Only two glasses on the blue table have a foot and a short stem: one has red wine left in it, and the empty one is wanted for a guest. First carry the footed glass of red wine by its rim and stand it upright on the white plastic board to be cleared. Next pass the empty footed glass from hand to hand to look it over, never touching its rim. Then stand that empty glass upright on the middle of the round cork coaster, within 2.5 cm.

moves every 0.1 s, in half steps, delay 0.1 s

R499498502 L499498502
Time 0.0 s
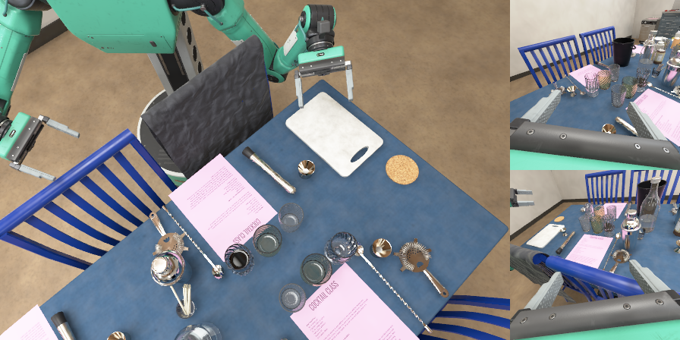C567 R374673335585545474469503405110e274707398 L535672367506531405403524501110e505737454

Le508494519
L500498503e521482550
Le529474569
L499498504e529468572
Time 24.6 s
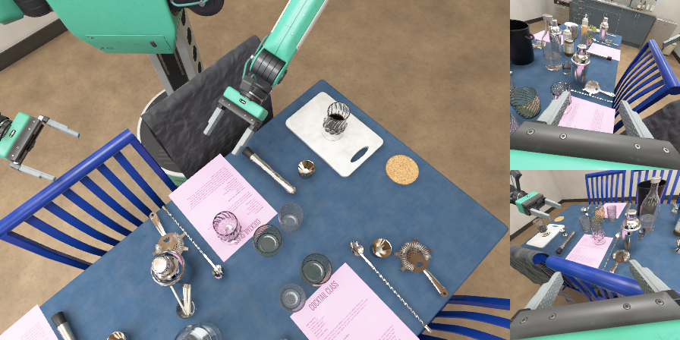C567 R374673335585545474469503405110e249646400 L468678343444541428421500562082e547603443

hold
Re501490498
Re504462498
Re508450496
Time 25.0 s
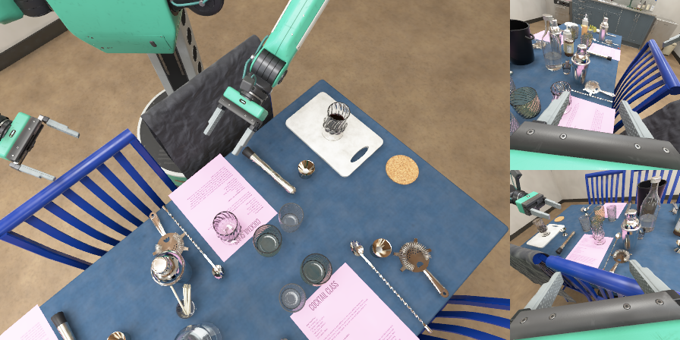C567 R374673335585545474469503405110e249645400 L468678343444541428421500562082e547603443

Re510444498
Re508444499
Re513448497
Re513454497
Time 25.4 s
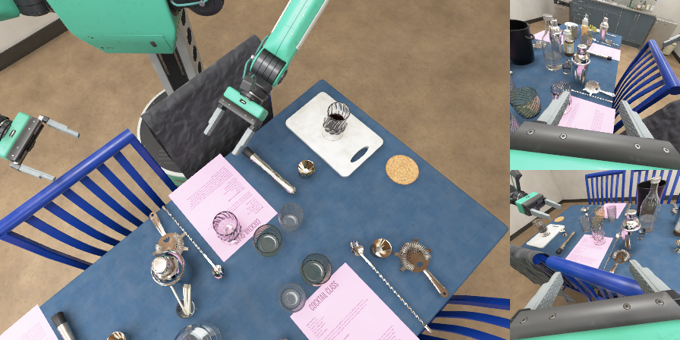C567 R374673335585545474469503405110e251633400 L469678343444541428421500562082e547603443

Re515454497
Re515458497
Re515462497
Re515464497
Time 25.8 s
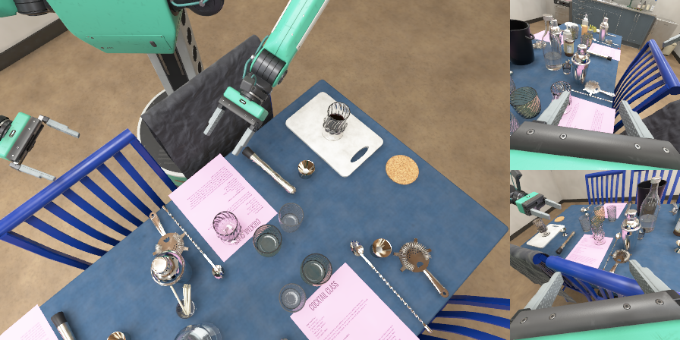C567 R374673335585545474469503405110e253623399 L469678343444541428421500562082e547603443

Re515466497
hold
hold
hold
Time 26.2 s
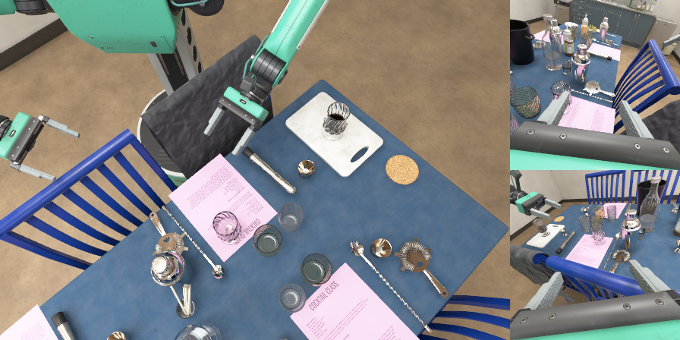C567 R374673335585545474469503405110e256616399 L469678343444541428421500562082e547603443

R519494495500498503500
R541490487
R564488478501498506500 L502498501
R577490472502498510500
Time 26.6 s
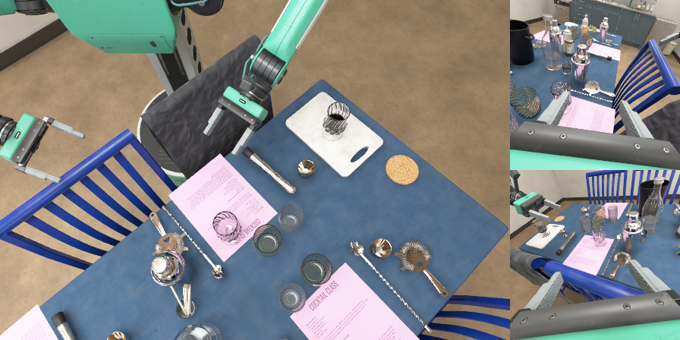C567 R380672332585547475470503405110e260614396 L468678343444541428421500562082e547602443

R586490469501498511500
R589496469501498511500
R590504468502496510500e605468443
R588514468501496508480e605480446
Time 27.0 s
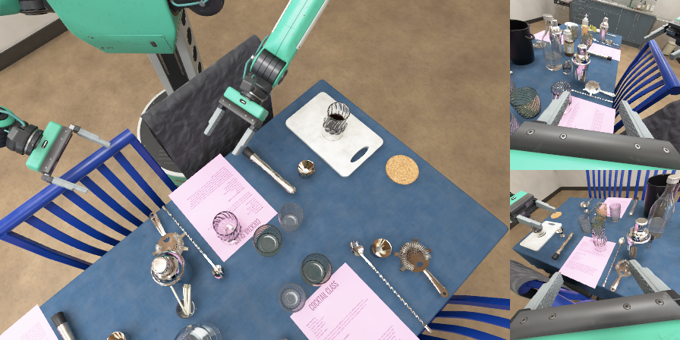C567 R400671325581555478472502404110e280603382 L469678343444541428421500562082e547602443

R585524468501498508500e604492451
R584530470501498508500
R581538470501498508500
R579544472501498508500
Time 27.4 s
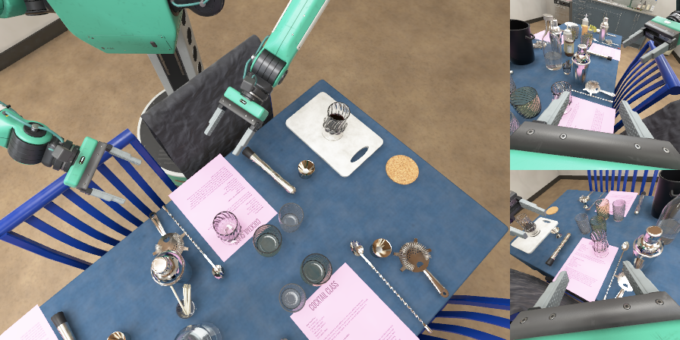C567 R419677317577560481475502403090e302601372 L469678343444541428421500562082e547603443

R575550473501498508500
R573554474501498508500
R570560474501498508500
R566562476499498507500
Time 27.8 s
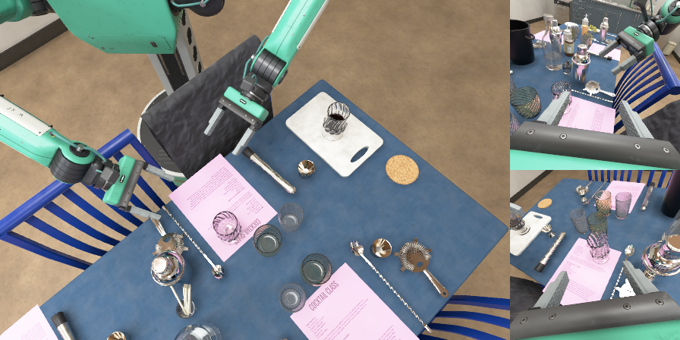C567 R436689311574566483477501403090e324606364 L469678343444541428421500562082e546602443

R563560476499498507500
R559558478499498507500
R547548484501498506500
R534534489
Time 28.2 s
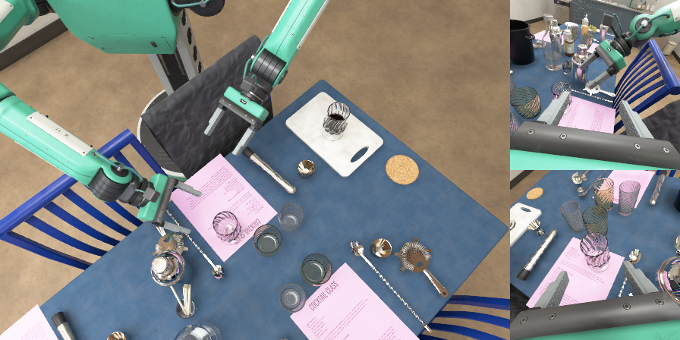C567 R450702305570570485479501402090e342617359 L469678343444541428421500562082e546602443

R518518494499500502500
hold
hold
hold
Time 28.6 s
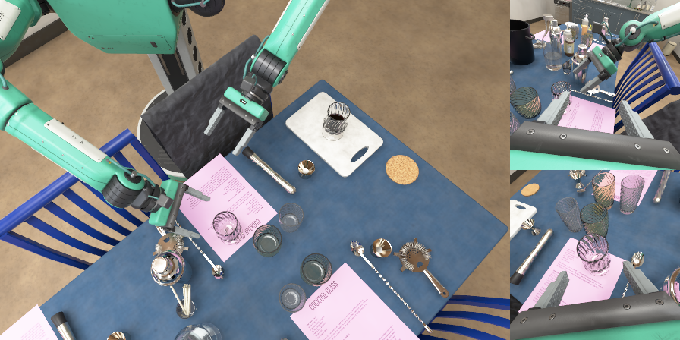C567 R454706304569571485479500402090e348622359 L469678343444541428421500562082e546602443

hold
hold
R497496503
R495494503
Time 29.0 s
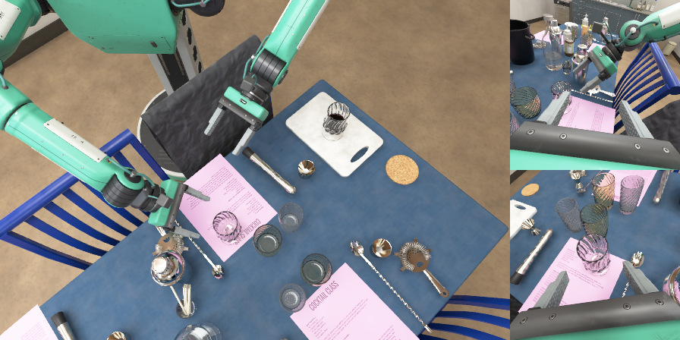C567 R454706304569571485479500402090e348622359 L469678343444541428421500562082e546602443

hold
hold
hold
R513516500
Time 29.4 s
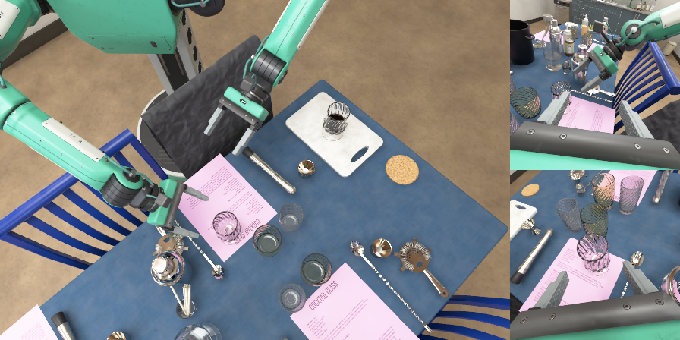C567 R453706304569571485479500402090e348622359 L469678343444541428421500562082e546602443

R525532497
R538548497
R546554494e547570496
R546552494e541580497
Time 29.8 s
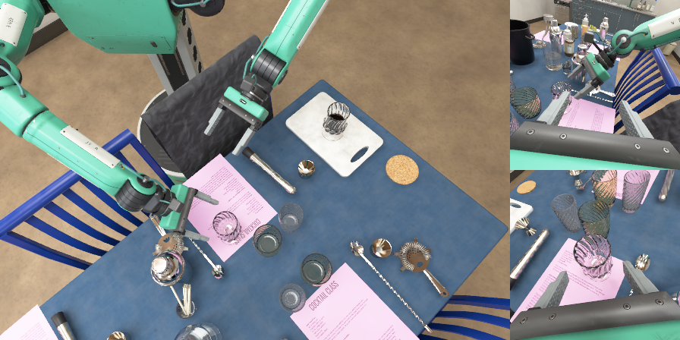C567 R460714303569571486479500402090e353628358 L469678343444541428421500562082e546602443

R539544493e536574500
R529532495e529560503
R520520498500502500460e519542505
R510510500500502500460e514530501
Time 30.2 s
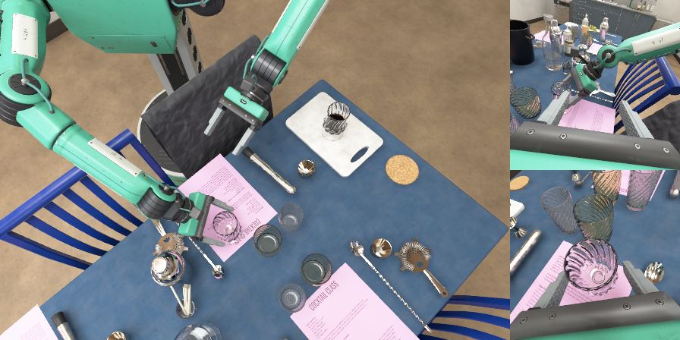C567 R468723301569571486479501402090e361643358 L469678343444541428421500562082e546602442

R503500500498500499460e503520500
R499498502498500499460
R496498502500500500490
R499498502500500500490
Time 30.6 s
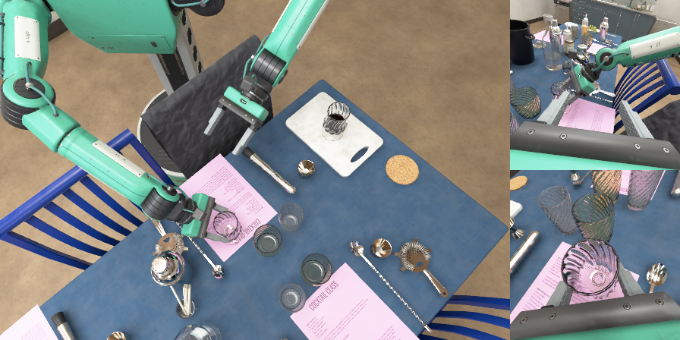C567 R469724301569571485478501402064e362647358 L469678343444541428421500562082e546602442

R499498502500500500490
hold
hold
hold
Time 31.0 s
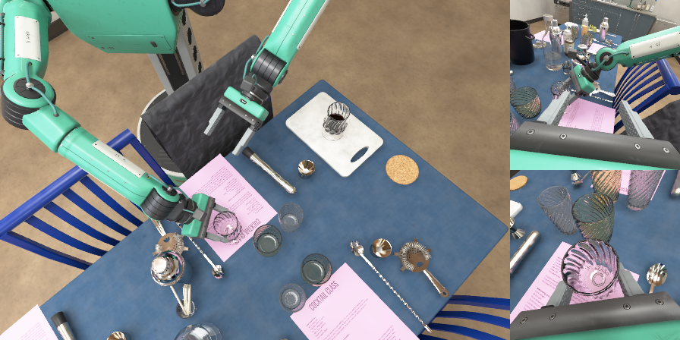C567 R469724301569571485479501402064e362647358 L469678343444541428421500562082e546602442

hold
R497480503
R497458503e493480499
R493432502497502500500e484462497
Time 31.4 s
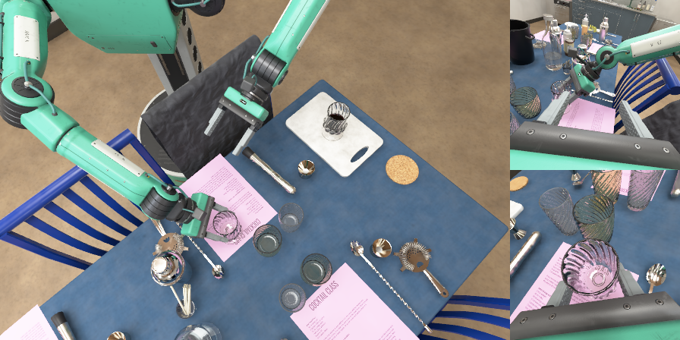C567 R469722301569571485478501402064e361646358 L469678343444541428421500562082e546602442

R484412507e478438498
R469404513500504500500
R455406520501508498500
R448410523501510498500
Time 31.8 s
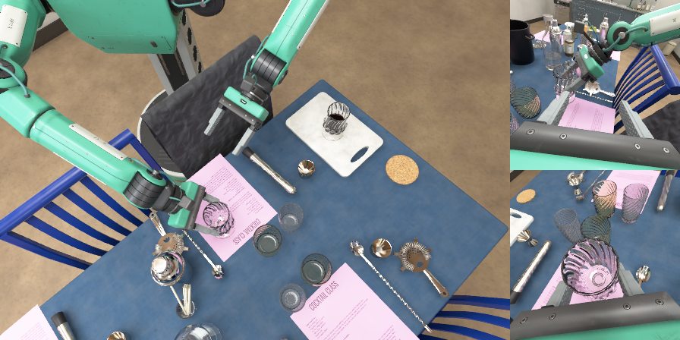C567 R465704303568571483476500403064e356631358 L469678343443541428421500562082e546602443

R444408522500510500500 L496496499
R443410523500508500500 L486490489497500500500
R443410523500508500500 L472484475496500502500
R444412522500510500500 L457478458493500505500
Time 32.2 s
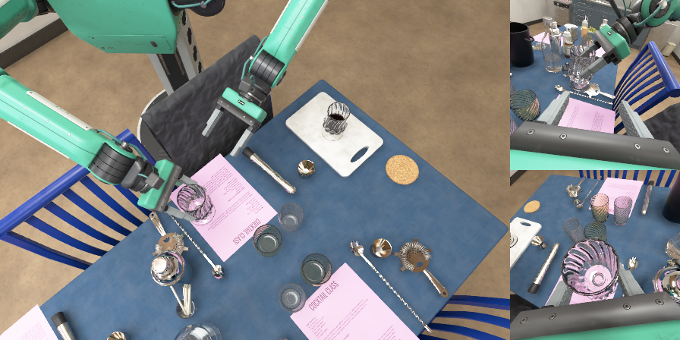C567 R453685308567571478469500405064e345609362 L467677341443540428421500562082e546601440

R447418521500510500500 L446474446492500507516
R456434519500508500500 L443470444491500508500e463474409
R469450513500506500500 L443468444489500507500e458476415
R482470509 L452474454491500505500
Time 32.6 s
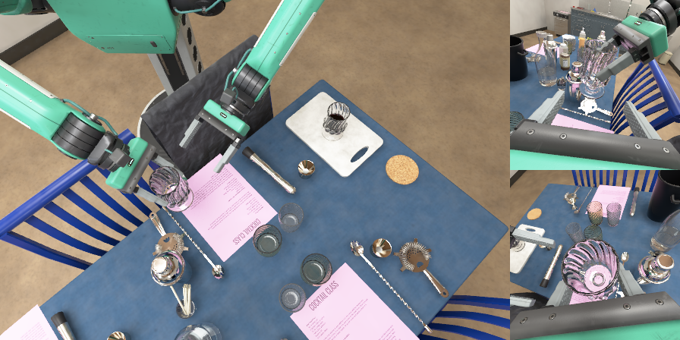C567 R443669312565571473462500407064e336592371 L455671329441532426422500562098e539595423

L465480467493500505500
L481488485
hold
hold
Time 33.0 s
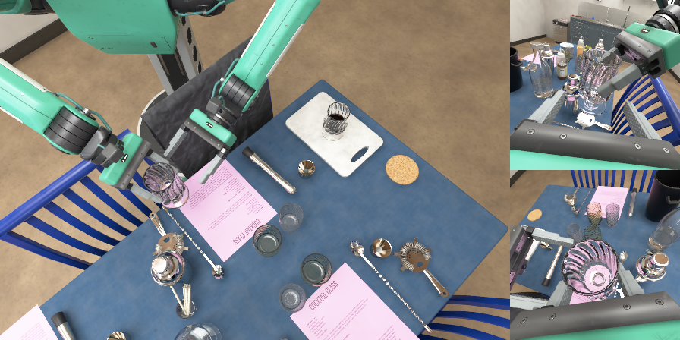C567 R442667312565571473462500408064e334590373 L449668322440528425422500562098e533592413

hold
hold
L499498502
L492502494
L479508478500498500500
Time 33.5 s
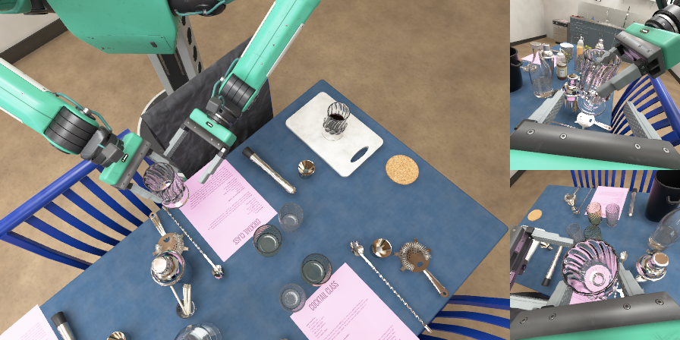C567 R442667312565571473462500408064e334590373 L449668322440528425422500562098e533592413

L468516464
L460520455e468514428
R497496500 L463516460e487530440
L474510471e499532460
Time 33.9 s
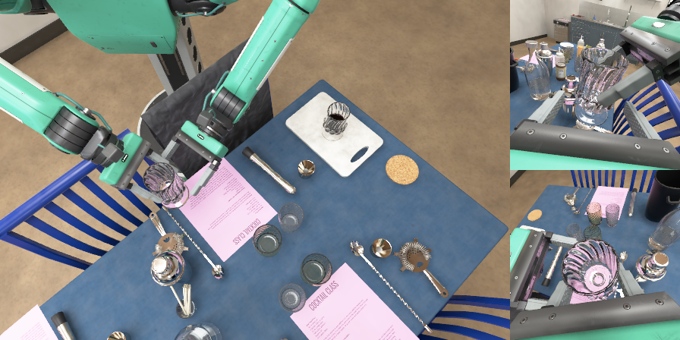C567 R442667312565571473462500408064e334590373 L442672314441528425421500562098e526592401

R499496504 L486504486497500500460e503526477
L491500495497500500460e503516487
L496496499500500500460e499504494
L497496500500500500490e500504497
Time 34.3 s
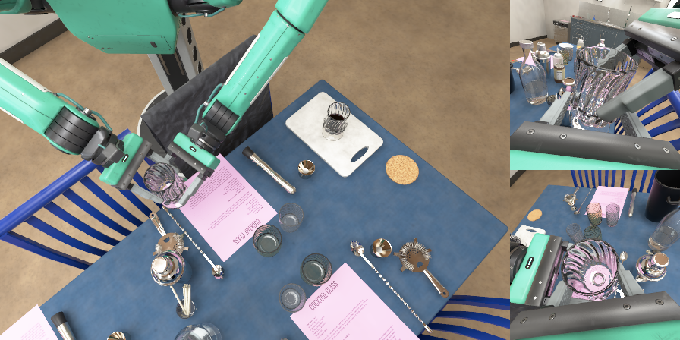C567 R442667312565571473462500408064e334590373 L439674310441527424421500562074e526597395

L499498502500498500490e501504496
L499498502500498500490e501504496
Le500502497
L499496502500500500500
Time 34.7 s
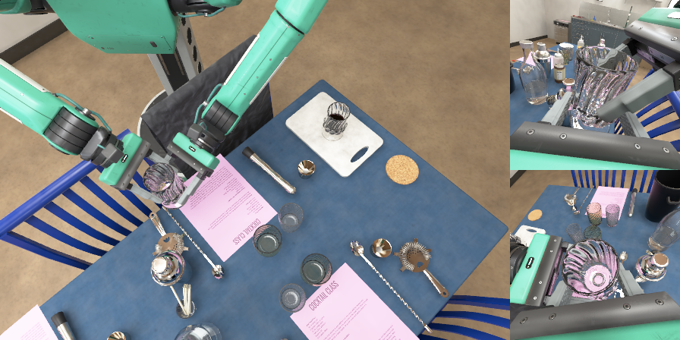C567 R442667312565571473462500408064e334590373 L438674310441527424421500561074e526597395

hold
hold
hold
R497500503500500500518
hold
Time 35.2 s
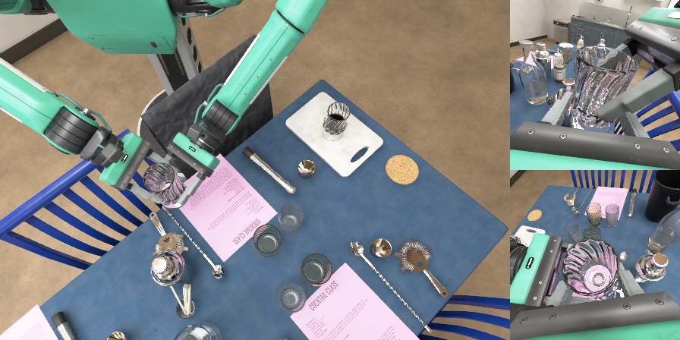C567 R442667312565571473462500408064e334590373 L438674310441528424421500562074e527597395

hold
hold
R493490505
R482480509
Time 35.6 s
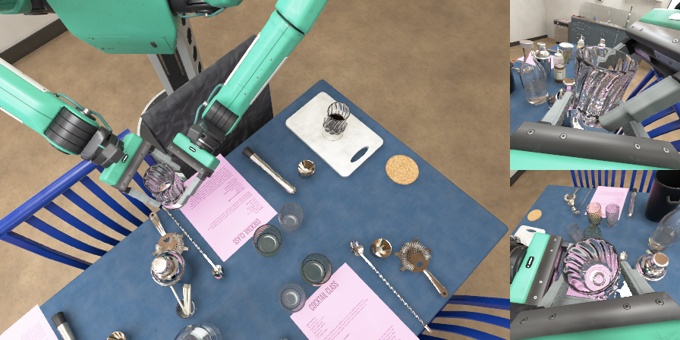C567 R442667312565571473462500408082e334590373 L438674310441528424421500561074e527597395

R469466513
R455452520
R444438524 L510498500
R437426527e437464537 L534500496500496500500
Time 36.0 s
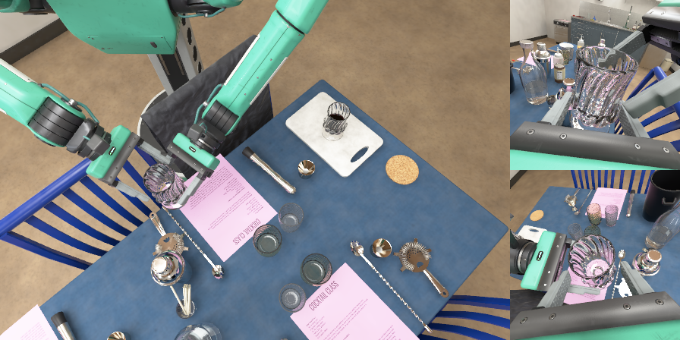C567 R436661314565571473462500408082e328585377 L438674310441528424421500561074e527597395

R439420528e439466541 L562504491500494500500
R444416524e442472540 L585506487500492500500
R455426520e454482532 L601508484499490502500
R466440516e466488524 L605508482499490502500
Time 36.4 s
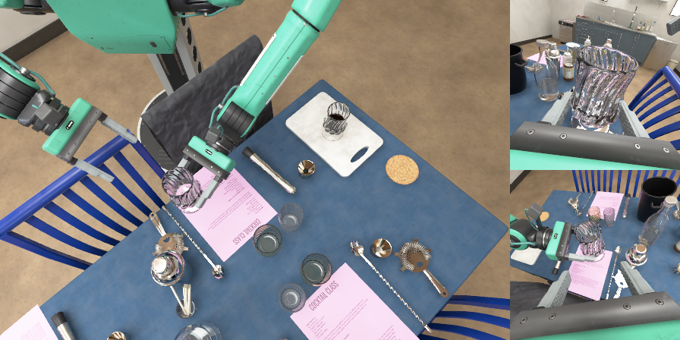C567 R423644320565571473462500408082e314577386 L451675307444528422419500558074e536603403

R477460510e479494514 L606510480500490500500
R489482504e493500502 L604508479498490499500
R496494502e500502497 L606508480498490499500
Re504504495 L605508482500490500500
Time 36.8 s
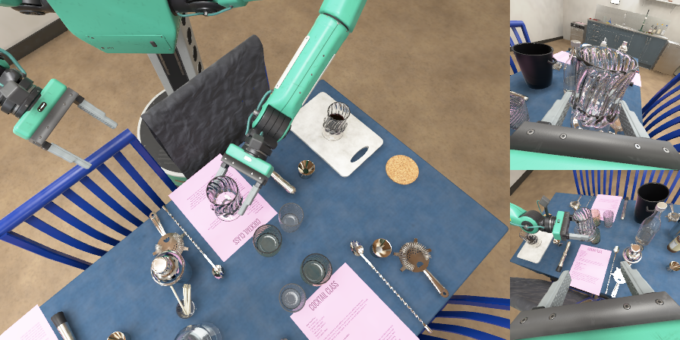C567 R418635322565571473462500408082e309575391 L475677302450527418415500552074e549619417

L599506485500490500500
L592506492500490500500
L585504497498490499500
L588504502497492500500
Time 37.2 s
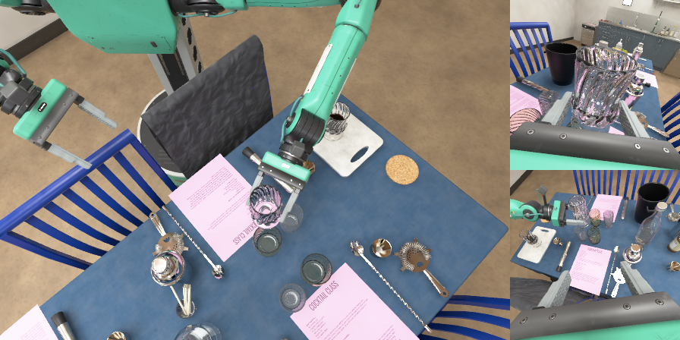C567 R418635322565571473462500408082e309575391 L498680298456528415411499546074e556642430

L597504504499490502500
L602504510499488502500
L604504515498488499500
L602508523498488499500
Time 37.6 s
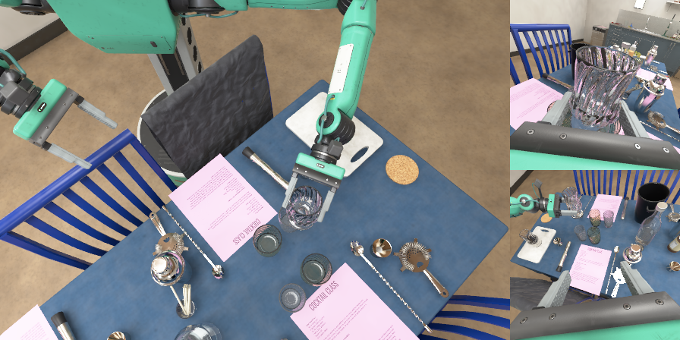C567 R418635322565571473462500408082e309575391 L520683299463528411408499539074e558652438

L600510532498488499500
L598510541500488500500e495550547
L595508548500488500500
L591508556500488500500
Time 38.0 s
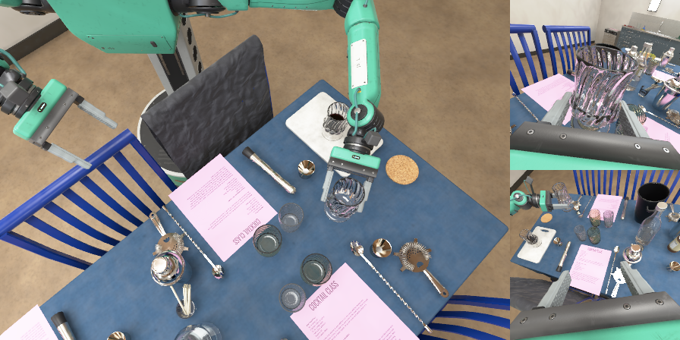C567 R418635322565571473462500408082e309575391 L543686305471528408405500530074e557661449

L588510563500488500500
L583510569498488499500
L580508573498486499500
L579508574500486500500
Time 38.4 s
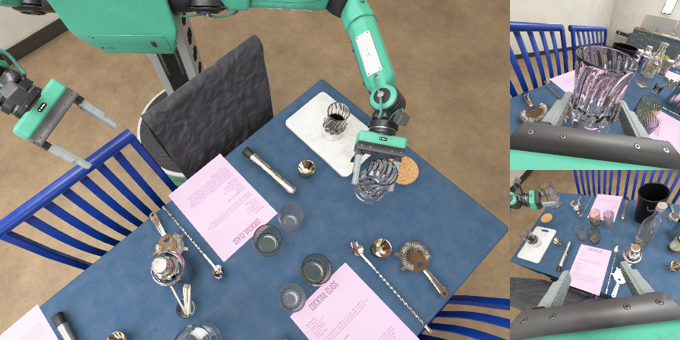C567 R418635322565571473462500408082e309575391 L563689318479528406402500521074e554672462

L578512576500488500500
L576520572500490500500e481532536
L575532566500490500500e483530527
L571548555497492500500e483536515
